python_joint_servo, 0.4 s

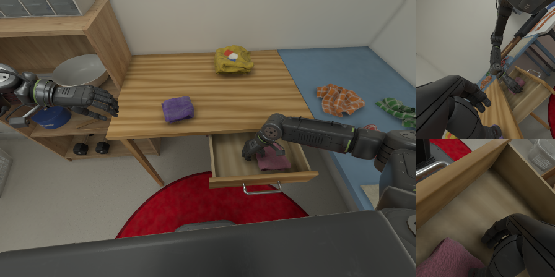R joints 55 56 -88 103 73 -58 -42, 407 -241 705, -1 -41 -91, 2 91 -41, 40, tips 13 13 105, 17 66 105, 4 66 105, -10 66 102, -23 68 92. L joints 71 75 -74 100 -34 66 95, 451 245 982, 8 -43 -90, 5 90 -43, 31, tips 13 -18 104, 18 -61 105, 3 -61 105, -11 -61 102, -23 -63 91. Torso joints 672. Base. Head -6 57. Camera 123 -6 1332, 54 -5 -84, -10 -100 0
right.servo_j([0.963, 0.983, -1.540, 1.792, 1.278, -1.015, -0.725])
right.gripper.move(0.040)
right.move_thumb(0.013, 0.013, 0.105)
right.move_index(0.017, 0.066, 0.105)
right.move_middle(0.004, 0.066, 0.105)
right.move_ring(-0.010, 0.066, 0.102)
right.move_little(-0.023, 0.068, 0.092)
left.servo_j([1.247, 1.310, -1.292, 1.737, -0.600, 1.153, 1.664])
left.gripper.move(0.031)
left.move_thumb(0.013, -0.018, 0.104)
left.move_index(0.018, -0.061, 0.105)
left.move_middle(0.003, -0.061, 0.105)
left.move_ring(-0.011, -0.061, 0.102)
left.move_little(-0.023, -0.063, 0.091)
torso.move(0.672)
base.move(0.000, 0.000, 0.000)
head.move(-0.100, 1.000)

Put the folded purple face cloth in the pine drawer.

right.servo_j([0.983, 1.019, -1.508, 1.838, 1.349, -1.026, -0.750])
right.move_thumb(0.013, 0.012, 0.104)
right.move_ring(-0.011, 0.066, 0.103)
right.move_little(-0.023, 0.067, 0.091)
left.gripper.move(0.030)
left.move_ring(-0.010, -0.061, 0.102)
head.move(-0.100, 0.998)
